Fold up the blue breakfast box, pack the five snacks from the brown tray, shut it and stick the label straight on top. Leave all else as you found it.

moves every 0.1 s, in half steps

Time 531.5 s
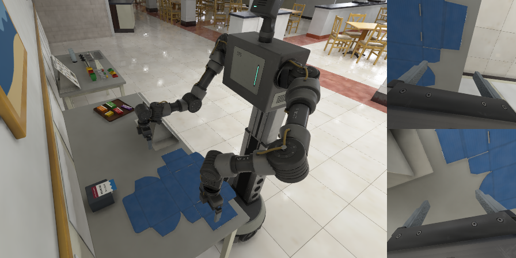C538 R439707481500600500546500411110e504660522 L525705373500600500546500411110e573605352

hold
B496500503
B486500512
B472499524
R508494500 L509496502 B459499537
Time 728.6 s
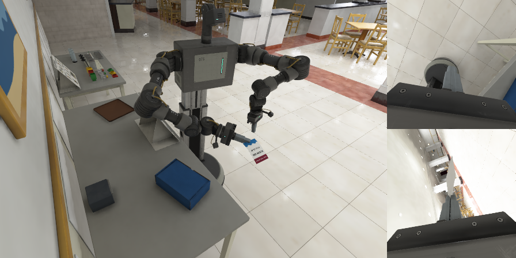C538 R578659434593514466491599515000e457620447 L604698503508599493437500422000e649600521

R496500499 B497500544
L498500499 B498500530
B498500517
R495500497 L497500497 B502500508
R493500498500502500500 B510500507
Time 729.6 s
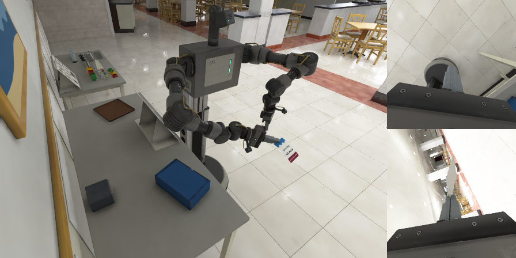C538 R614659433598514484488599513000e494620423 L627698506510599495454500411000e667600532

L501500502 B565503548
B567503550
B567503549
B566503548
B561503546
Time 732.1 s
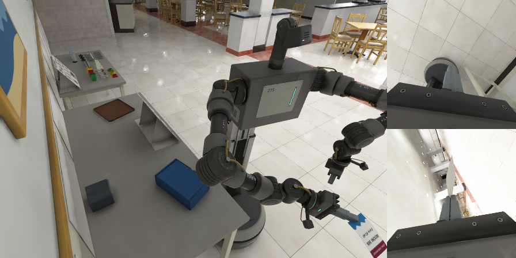C538 R639659335590514458492598515000e521620358 L671698401508599493431500427000e718600415

B539497432
B535498438
R502498501 B530498446
B525498454
B519499465
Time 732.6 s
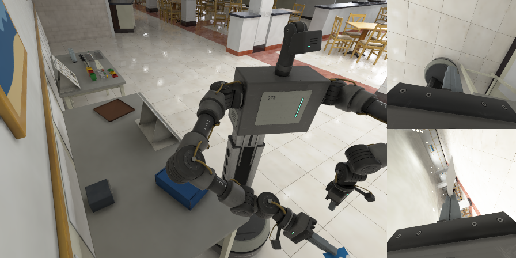C538 R609660311579514440496598517000e498620360 L654698369506599492417501444000e703600373

L501498504 B514499477
R505498505 B507499488
L505500505 B502499494
B499499492
B499499484
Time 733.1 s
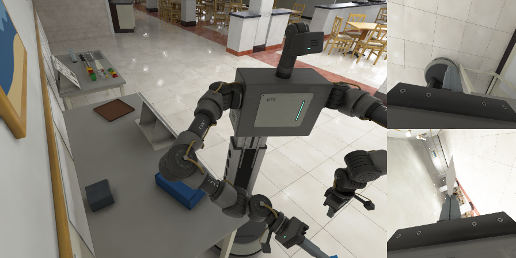C538 R602659308575514436496599517000e494620362 L650698363506599491414500448000e698600365

B498499474
L495500497 B498499466
B497499458
R496500501 B496499451
B496499445
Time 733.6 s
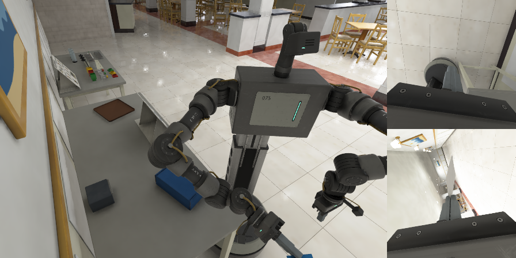C538 R584660309568514428498598517000e481620377 L638698359505599490409500458000e685600354

L499498502 B496500438
B495500432
B494500427
B494500422
R499498502 B494500418
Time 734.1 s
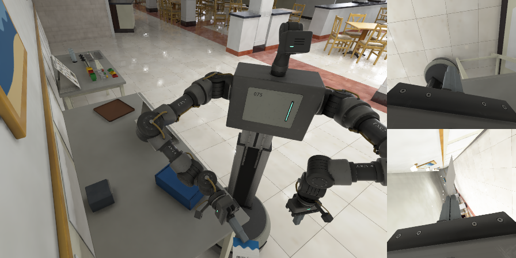C538 R543660322546514413503598517000e462620412 L608698355502599490401500483000e654600339

B494500415
B494500413
B493500413
L500500500 B493500412
B493500412
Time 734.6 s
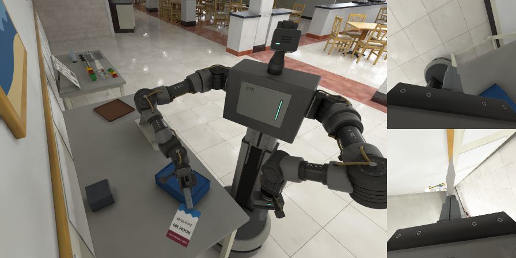C538 R501660349518514403508598515000e452620459 L574698360499599489401500514000e613600331

B494500413
B494500415
B494500418
B494499423
B494499428
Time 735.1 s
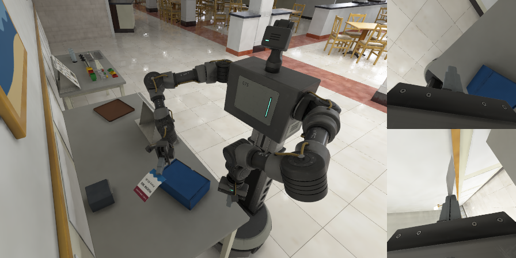C538 R471659385489514402512598512000e456620505 L544698375496599490409501542000e572600336

R504498499 B495499432
B495499438
B496499445
B496499453
R501500498 B497499461
